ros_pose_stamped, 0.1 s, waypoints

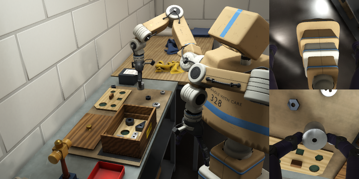R 155 -560 146, -1 0 -100, 61 79 -1, 35, tips 0 -25 145, 0 26 146. L 345 35 147, 0 0 -100, 0 -100 0, 126, tips 0 75 146, 0 -74 147. Camera 925 590 815, -48 -75 -45, -83 56 -6
right_pose: {position: {x: 0.1550, y: -0.5600, z: 0.1462}, orientation: {x: -0.320, y: -0.947, z: 0.002, w: 0.003}}
right_gripper: {position: 0.0345}
right_thumb: {thumb_x: 0.0000, thumb_y: -0.0252, thumb_z: 0.1450}
right_index: {index_x: 0.0000, index_y: 0.0259, index_z: 0.1459}
left_pose: {position: {x: 0.3446, y: 0.0348, z: 0.1471}, orientation: {x: -1.000, y: 0.000, z: 0.001, w: 0.001}}
left_gripper: {position: 0.1261}
left_thumb: {thumb_x: 0.0000, thumb_y: 0.0746, thumb_z: 0.1460}
left_index: {index_x: 0.0000, index_y: -0.0740, index_z: 0.1466}

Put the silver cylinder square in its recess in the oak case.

right_pose: {position: {x: 0.2205, y: -0.5135, z: 0.1555}, orientation: {x: -0.326, y: -0.945, z: -0.002, w: 0.000}}
right_gripper: {position: 0.0196}
right_thumb: {thumb_x: 0.0000, thumb_y: 0.0090, thumb_z: 0.1286}
right_index: {index_x: 0.0000, index_y: -0.0233, index_z: 0.1169}
left_pose: {position: {x: 0.3447, y: 0.0349, z: 0.1470}, orientation: {x: -1.000, y: 0.000, z: 0.001, w: 0.001}}
